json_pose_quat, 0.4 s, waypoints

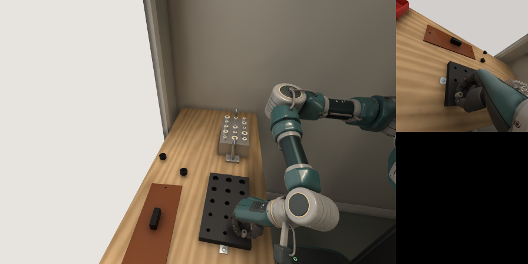R 501 118 904, 0 -1 -100, 89 -46 1, 10, tips 15 33 125, 24 58 126, 7 58 126, -10 40 66, -21 39 60. Base. Camera 583 391 1439, 13 -80 -59, -99 -15 -1
{"arm": {"position": [0.501, 0.118, 0.904], "rotation": [0.004, 0.853, 0.522, -0.001], "gripper": 0.010, "thumb": [0.015, 0.033, 0.125], "index": [0.024, 0.058, 0.126], "middle": [0.007, 0.058, 0.126], "ring": [-0.010, 0.040, 0.066], "little": [-0.021, 0.039, 0.060]}, "base": [0.000, 0.000, 0.000]}

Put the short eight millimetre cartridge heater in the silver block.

{"arm": {"position": [0.501, 0.118, 0.903], "rotation": [0.005, 0.853, 0.521, -0.001], "gripper": 0.000, "thumb": [0.016, 0.046, 0.121], "index": [0.023, 0.052, 0.124], "middle": [0.006, 0.052, 0.123], "ring": [-0.010, 0.040, 0.063], "little": [-0.021, 0.039, 0.057]}}
